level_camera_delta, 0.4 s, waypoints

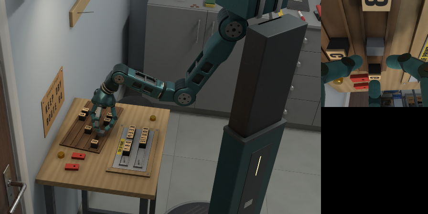R -165 1179 1481, -10 90 -43, 74 -23 -63, 39, tips 0 -28 152, 24 14 152, -24 14 152. Base. Camera 1239, 4 58 81, 100 -7 0

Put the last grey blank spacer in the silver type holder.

R502515499500502500499t500500500i500500499m500500500 B500500500
